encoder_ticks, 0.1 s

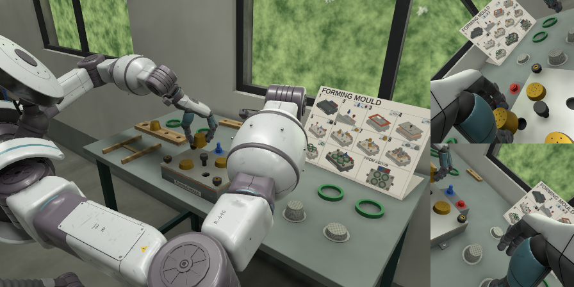R joints 137 79 -81 106 98 -71 -1, 699 -427 1036, 1 0 -100, 87 50 1, 58, tips 21 19 153, 34 97 155, 9 97 155. L joints 139 32 -87 118 70 -79 65, 677 -62 996, 2 5 -100, -92 40 0, 38, tips 21 -29 153, 34 -87 154, 9 -88 155. Torso joints 282. Base. Camera 37 -964 1511, 56 70 -44, 78 -63 -3
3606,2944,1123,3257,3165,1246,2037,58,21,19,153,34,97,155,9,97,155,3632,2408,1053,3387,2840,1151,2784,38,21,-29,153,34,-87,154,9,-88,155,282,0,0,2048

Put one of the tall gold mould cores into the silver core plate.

3606,2945,1123,3258,3165,1245,2038,58,22,18,153,34,98,155,9,97,154,3613,2404,1054,3386,2822,1178,2799,24,24,-54,146,33,-76,151,8,-74,150,281,0,0,2048
